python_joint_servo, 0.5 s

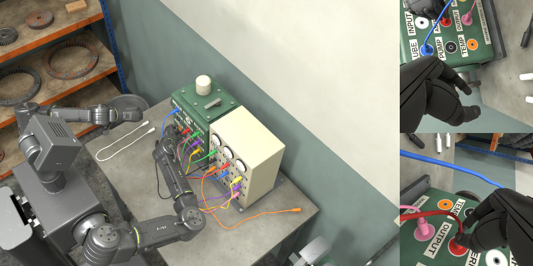R joints 59 13 -79 94 15 -45 -17, 568 127 145, 84 1 -54, -2 100 0, 0, tips 12 31 105, 14 46 106, 6 37 55, -8 35 49, -18 35 45. L joints -4 67 -11 135 19 -57 -6, 470 318 156, 53 51 -67, -69 72 0, 9, tips 12 -24 104, 13 -55 105, 5 -36 62, -8 -34 56, -18 -33 50. Torso joints 791. Base. Camera 73 -689 1464, 34 47 -81, 80 -60 -1
right.servo_j([1.030, 0.227, -1.378, 1.643, 0.256, -0.785, -0.299])
right.gripper.move(0.000)
right.move_thumb(0.012, 0.031, 0.105)
right.move_index(0.014, 0.046, 0.106)
right.move_middle(0.006, 0.037, 0.055)
right.move_ring(-0.008, 0.035, 0.049)
right.move_little(-0.018, 0.035, 0.045)
left.servo_j([-0.071, 1.167, -0.189, 2.362, 0.334, -0.990, -0.111])
left.gripper.move(0.009)
left.move_thumb(0.012, -0.024, 0.104)
left.move_index(0.013, -0.055, 0.105)
left.move_middle(0.005, -0.036, 0.062)
left.move_ring(-0.008, -0.034, 0.056)
left.move_little(-0.018, -0.033, 0.050)
torso.move(0.791)
base.move(0.000, 0.000, 0.000)

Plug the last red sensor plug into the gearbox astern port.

right.servo_j([1.030, 0.227, -1.378, 1.645, 0.257, -0.785, -0.299])
right.gripper.move(0.010)
right.move_thumb(0.013, 0.024, 0.105)
right.move_index(0.013, 0.055, 0.106)
right.move_middle(0.005, 0.036, 0.062)
right.move_ring(-0.008, 0.034, 0.055)
right.move_little(-0.018, 0.034, 0.047)
left.servo_j([-0.069, 1.166, -0.191, 2.361, 0.335, -0.990, -0.112])
left.move_index(0.012, -0.055, 0.105)
